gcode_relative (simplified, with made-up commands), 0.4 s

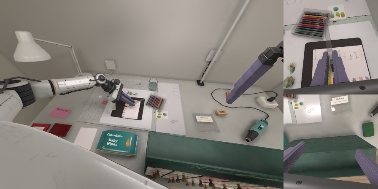R 390 -201 399, 0 0 -100, 0 -100 0, 128. L 509 231 50, 19 -65 -74, -96 -27 0, 11. Base. Head 21 49. Camera 143 28 611, 62 24 -75, 36 -93 0

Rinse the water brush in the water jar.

T2 G91 G1 X2.7 Y-18.1 Z0.1 A0.0 B0.0 C0.0 S8.8
